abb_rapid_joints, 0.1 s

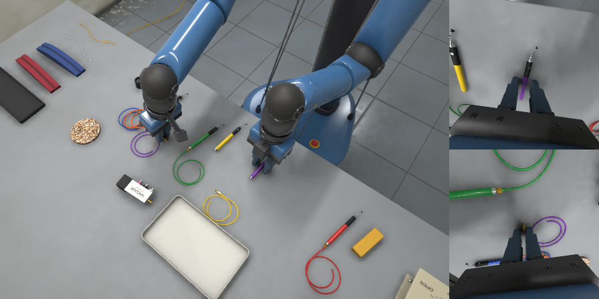R joints -22 55 31 -11 -83 106, 690 -21 815, 10 -16 -98, 99 11 9, 13. L joints 0 15 100 -1 -105 6, 550 222 816, 17 2 -99, -12 99 0, 25. Torso joints 613. Camera 826 429 1518, -29 -38 -88, -76 65 -3
T_ROB_R: MoveAbsJ [-21.5,54.6,30.8,-11.0,-83.3,106.5], vmax, fine, tool0;
T_ROB_R: g_MoveTo 12.7;
T_ROB_L: MoveAbsJ [0.4,14.8,100.1,-1.0,-105.1,6.4], vmax, fine, tool0;
T_ROB_L: g_MoveTo 25.3;
Set_torso [613.3];

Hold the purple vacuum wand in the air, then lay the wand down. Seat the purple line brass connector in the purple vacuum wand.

T_ROB_R: MoveAbsJ [-21.6,54.9,30.1,-11.0,-83.0,106.5], vmax, fine, tool0;
T_ROB_L: MoveAbsJ [0.4,14.7,100.1,-1.0,-105.1,6.3], vmax, fine, tool0;
